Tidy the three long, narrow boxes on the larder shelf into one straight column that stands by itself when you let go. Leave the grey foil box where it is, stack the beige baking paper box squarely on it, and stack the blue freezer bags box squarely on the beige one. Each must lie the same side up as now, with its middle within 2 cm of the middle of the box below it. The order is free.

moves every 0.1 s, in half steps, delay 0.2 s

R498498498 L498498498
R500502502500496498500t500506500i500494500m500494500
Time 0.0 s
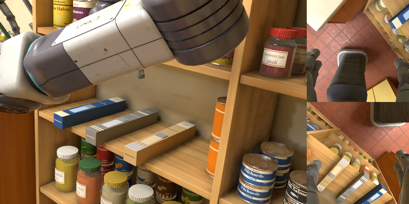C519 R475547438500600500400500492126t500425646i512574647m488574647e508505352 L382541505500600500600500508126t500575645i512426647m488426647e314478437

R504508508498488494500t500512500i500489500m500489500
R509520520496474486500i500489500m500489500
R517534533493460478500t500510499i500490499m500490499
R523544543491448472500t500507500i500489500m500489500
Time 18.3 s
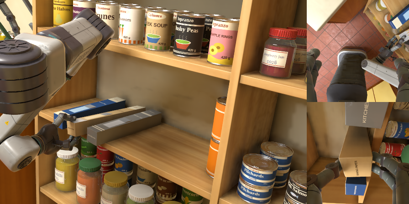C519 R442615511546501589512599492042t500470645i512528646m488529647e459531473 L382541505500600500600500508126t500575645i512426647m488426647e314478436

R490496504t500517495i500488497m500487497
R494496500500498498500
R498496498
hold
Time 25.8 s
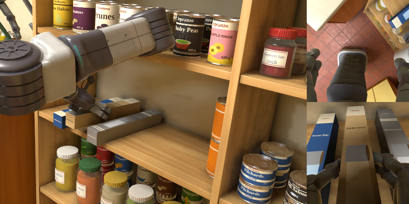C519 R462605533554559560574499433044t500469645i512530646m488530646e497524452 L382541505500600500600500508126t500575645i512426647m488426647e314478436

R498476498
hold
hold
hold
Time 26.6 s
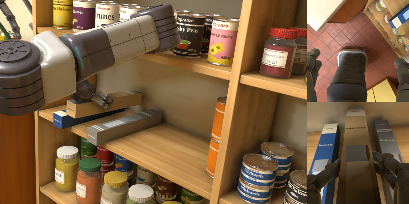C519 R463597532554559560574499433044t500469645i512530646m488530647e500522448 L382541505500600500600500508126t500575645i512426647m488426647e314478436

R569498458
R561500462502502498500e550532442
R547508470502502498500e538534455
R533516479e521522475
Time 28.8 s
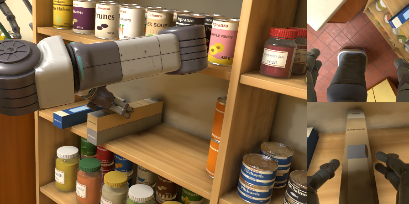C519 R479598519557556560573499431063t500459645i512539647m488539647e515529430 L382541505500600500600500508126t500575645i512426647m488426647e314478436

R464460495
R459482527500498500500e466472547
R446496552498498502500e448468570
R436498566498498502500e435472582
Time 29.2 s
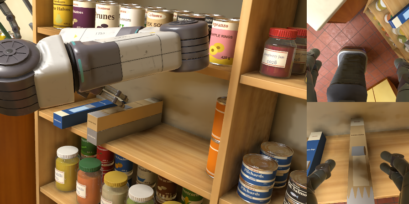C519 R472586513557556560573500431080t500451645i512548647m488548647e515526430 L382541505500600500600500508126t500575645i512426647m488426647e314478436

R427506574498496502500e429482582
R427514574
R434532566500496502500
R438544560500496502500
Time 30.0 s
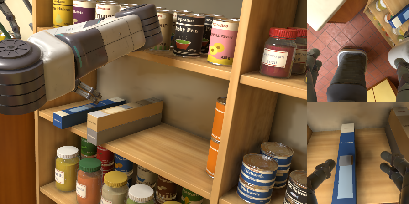C519 R449594539554558561575500434080t500451645i512548647m488548647e489523458 L382541505500600500600500508126t500575645i512426647m488426647e314478436

R490508506
hold
R498496498
hold
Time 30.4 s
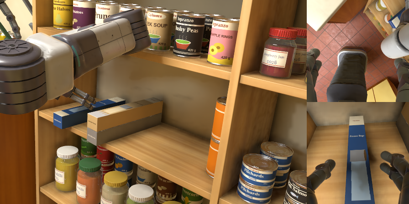C519 R443602545553559561576500435080t500451645i512548647m488548647e484527462 L382541505500600500600500508126t500575645i512426647m488426647e314478436

Rt500504500i500498500m500498500
R502502502502500498500t500506500i500496500m500496500
R504510506504502496500
R508524510508504494500i500495500m500495500
R510534512510506492500t500503500i500495500m500495500
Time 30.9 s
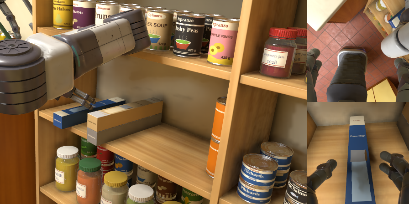C519 R443602546553558562576500435074t500455645i512546647m488546647e484527463 L382541505500600500600500508126t500575645i512426647m488426647e314478436

R510538510506504492500t500504500i500495500m500495500
R506534508t500505500i500495500m500495500
R504522502t500505500i500495500m500495500
R500512500502500500500t500505500i500495500m500495500e490506506
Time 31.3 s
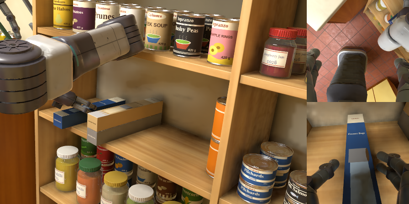C519 R445610549558552563574499433065t500459645i512540647m488541647e480531465 L382541505500600500600500508126t500575645i512426647m488426647e314478436

R498504498t500505500i500495500m500495500
Rt500505500i500495500m500495500
Rt500505500i500495500m500495500
Rt500505500i500495500m500495500
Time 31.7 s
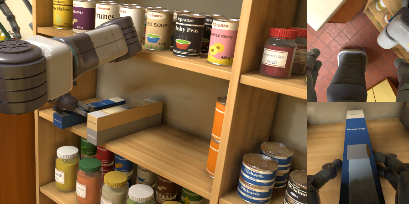C519 R446613549558552563574500433054t500464645i512535647m488535647e478532466 L382541505500600500600500508126t500575645i512426647m488426647e314478436

Rt500505500i500495500m500495500
Rt500502499i500498499m500498499
Rt500508498i500494498m500494498
Rt500513497i500490498m500490498
Rt500515497i500489498m500489498
Rt500515496i500489498m500489498
R500492498i500489498m500489498
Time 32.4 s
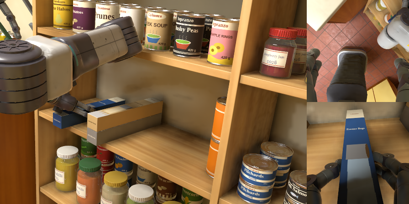C519 R446613549558552563574500433045t500469645i512531646m488531646e478532466 L382541505500600500600500508126t500575645i512426647m488426647e314478436

R500480498
R498464498i500488498m500488498
R498436498
R498414496
R506400490
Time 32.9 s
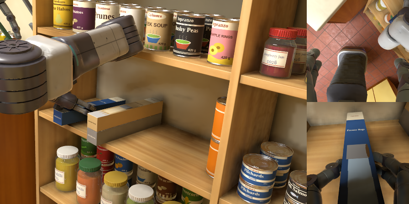C519 R446611549558552563574500433044t500470645i512531647m488531646e479531466 L382541505500600500600500508126t500575645i512426647m488426647e314478436

R515404484
R529420475
R537446467e539474467
R535470469
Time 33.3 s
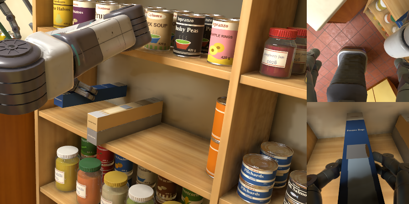C519 R447592548557552563574500433044t500470645i512531647m488531646e485523461 L382541505500600500600500508126t500575645i512426647m488426647e314478436

R523484479
R508494488
hold
hold
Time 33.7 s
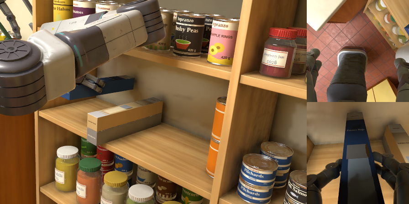C519 R454585542557552563574500433044t500470645i512531647m488531647e492519455 L383541505500600500600500508126t500575645i512426647m488426647e314478436

hold
R510496488
R523496479502502498500
R541496463504504496500
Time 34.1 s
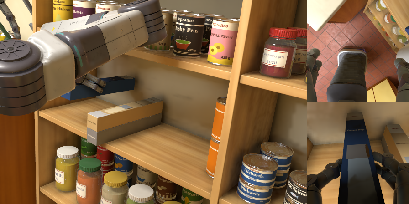C519 R454585542558552563574500433044t500470645i512531647m488531647e493519454 L382541505500600500600500508126t500575645i512426647m488426647e314478436

R558496450504506496500
R568498442504506496500
R568498442504504496500
R564498446
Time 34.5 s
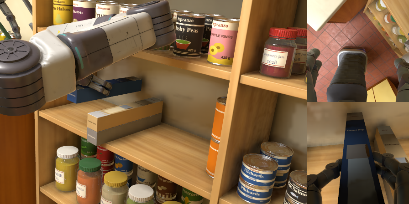C519 R463585535560550563572500431044t500470645i512531647m488531647e500520448 L382541505500600500600500508126t500575645i512426647m488426647e314478436

R558498450502502498500
R543504461
R529512473e519512477
R515514484e506504492
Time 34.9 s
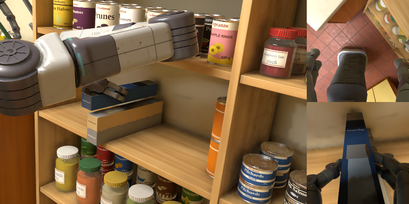C519 R476586524562548563571500430044t500470645i512531647m488531647e511524435 L382541505500600500600500508126t500575645i512426647m488426647e314478436

R504512492
hold
R498500498
hold
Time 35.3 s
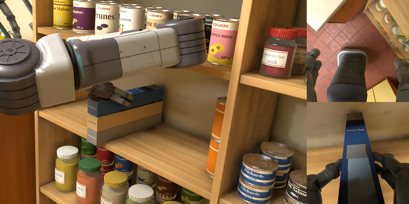C519 R480589521562547562571500429044t500470645i512531647m488531647e514526431 L382541505500600500600500508126t500575645i512426647m488426647e314478436

hold
Rt500511498i500491498m500491499
R498500498t500504499i500497499m500497499
Rt500499500i500501500m500501500
Rt500499500i500501500m500501500
Rt500498500i500502500m500502500
Rt500498500i500502500m500502500
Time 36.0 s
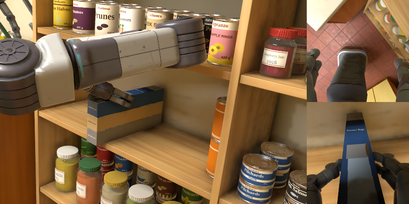C519 R480589521562547562571500429046t500469645i512532647m488532646e514526431 L382541505500600500600500508126t500575645i512426647m488426647e314478436

Rt500494500i500506500m500506500
Rt500489500i500510500m500510500
Rt500485500i500515500m500515500
Rt500482500i500517500m500517500
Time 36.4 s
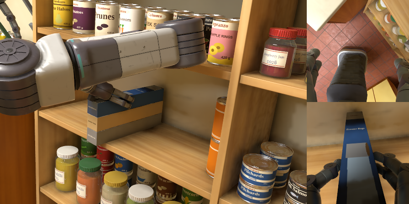C519 R480590521562547562571500429052t500466645i512534647m488535647e514526432 L382541505500600500600500508126t500575645i512426647m488426647e314478436

Rt500485500i500515500m500514500
Rt500491500
hold
hold
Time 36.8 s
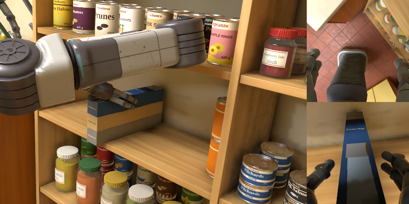C519 R480590521562547562571500429088t500447646i512552647m488552647e514526432 L382541505500600500600500508126t500575645i512426647m488426647e314478436

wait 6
R498496496
R492490490
R483482479
R467468465498500502500
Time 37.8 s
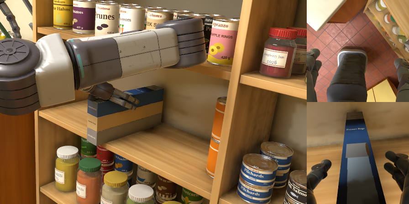C519 R480590521562547562571500429095t500443646i512556647m488555647e514526432 L382541505500600500600500508126t500575645i512426647m488426647e314478436

R456460452496500504500
R452452446492500508500
R450450444488498510500
R450448444486498514500
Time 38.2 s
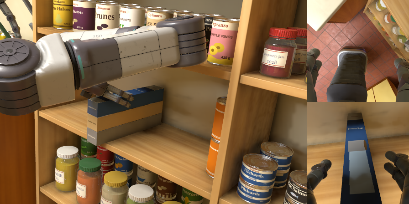C519 R474585515561549562571500429095t500443646i512556647m488555647e514525431 L382541505500600500600500508126t500575645i512426647m488426647e314478436

R450450444486498514500
R448452442486498514500e492472500
R446458440484498513500e488472506
R450466446486500512500
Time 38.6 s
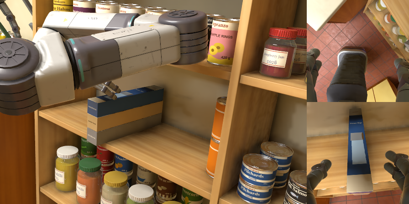C519 R466577505556558558572500430095t500443646i512556647m488555647e514522429 L382541505500600500600500508126t500575645i512426647m488426647e314478436

R458474455488500510500
R469482465492498508500
R479486477494500506500
R488492488
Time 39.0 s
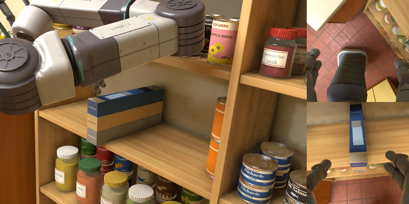C519 R455569494550569553573500431095t500443646i512556647m488555647e512517430 L382541505500600500600500508126t500575645i512426647m488426647e314478436

hold
hold
hold
hold
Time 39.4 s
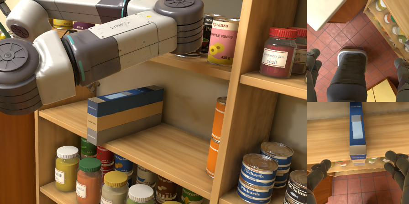C519 R451568490548572550573500431095t500443646i512556647m488555647e512516431 L382541505500600500600500508126t500575645i512426647m488426647e314478436

hold
R498498498
hold
hold
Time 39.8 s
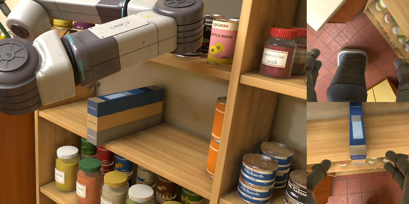C519 R451568490548572550573500431095t500443646i512556647m488555647e512516431 L382541505500600500600500508126t500575645i512426647m488426647e314478436

hold
hold
hold
hold
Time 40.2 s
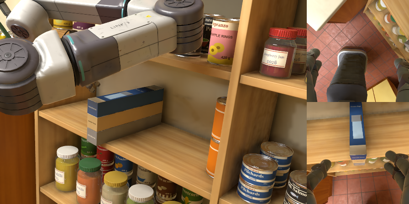C519 R451568490548572550573500431095t500443646i512556647m488555647e512516431 L382541505500600500600500508126t500575645i512426647m488426647e314478436

done
